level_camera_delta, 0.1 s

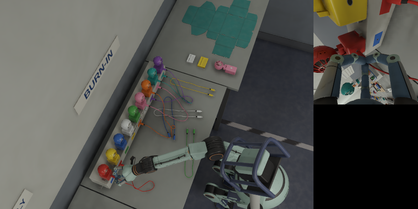R -308 1748 478, -80 60 -9, 49 56 -67, 1, tips 0 -8 130, 8 3 132, -9 4 133. Base. Camera 1868, -4 88 47, 100 4 0

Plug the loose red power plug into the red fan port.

R494500503500500500499t500505496i488494489m513495489 B500500500
